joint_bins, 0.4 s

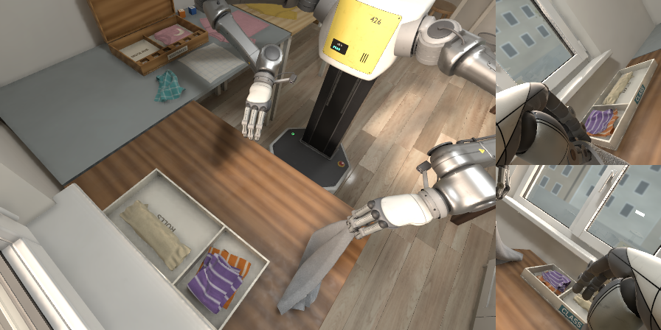R joints 80 57 -96 126 3 -56 107, 635 -43 191, 40 24 -88, 83 31 46, 59, tips 12 13 134, 25 88 135, 6 89 135, -12 89 131. L joints 63 80 -63 103 94 -25 -2, 728 328 219, 30 -24 -92, -73 57 -38, 0, tips 17 -43 134, 24 -59 135, 6 -59 135, -11 -55 132. Torso joints 681. Base. Camera 1077 235 774, -46 -32 -83, -63 77 6

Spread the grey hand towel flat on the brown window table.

128 128 128 128 128 128 128 146 128 128 128 128 128 128 128 128 128 128 128 128 141 128 121 139 91 119 177 0 128 128 128 128 128 128 128 128 128 128 128 128 128 128 128 128
